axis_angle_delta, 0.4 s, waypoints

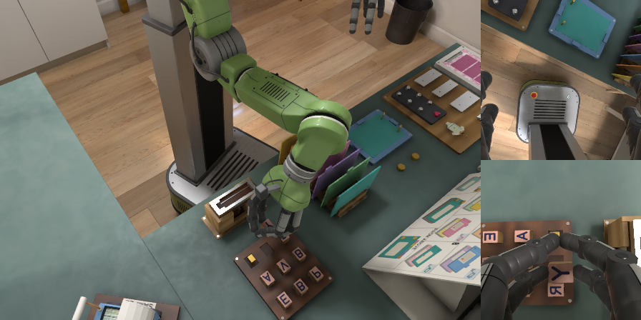R 415 -424 120, -13 -45 -88, -95 31 -2, 0, tips 18 -7 146, 18 6 146, -18 19 147, -18 -20 147. L 347 160 257, 28 -21 -94, 10 -97 24, 126, tips 18 74 147, 18 -74 147, -18 -74 147, -18 74 147. Base. Camera 559 -724 805, -33 49 -81, 82 57 1

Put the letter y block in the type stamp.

right position: -7.0 4.8 2.0; rotation: 0.38 0.89 0.26 0.9; thumb: 0.0 0.2 0.0; index: 0.0 -0.3 -0.1; middle: 0.0 -0.5 -0.1; ring: 0.0 0.6 -0.2
left position: 0.0 0.0 0.0; rotation: -0.36 -0.93 0.00 0.1
base: 0.0 0.0 0.0
